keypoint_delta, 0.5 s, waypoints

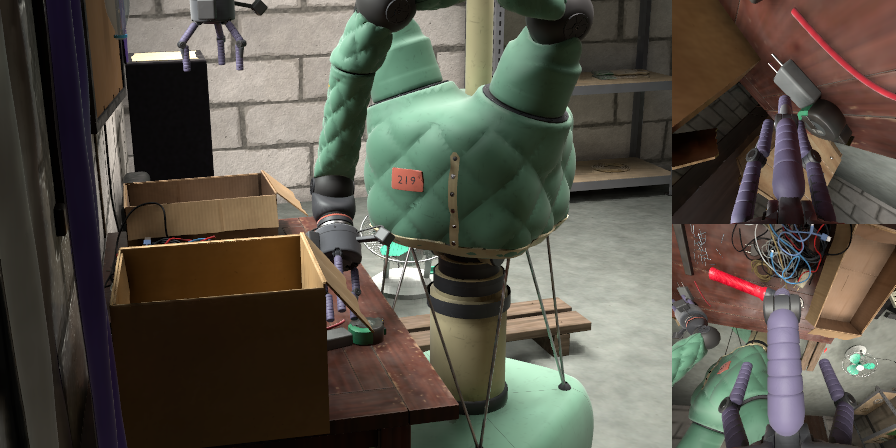R -235 222 1755, 0 100 0, -83 0 55, 102. L -5 581 1403, 5 67 -74, 1 74 67, 32. Camera 639, -1 29 96, 100 2 0

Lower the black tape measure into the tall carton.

R500500500500500500500500500 L558459460501559685438585561
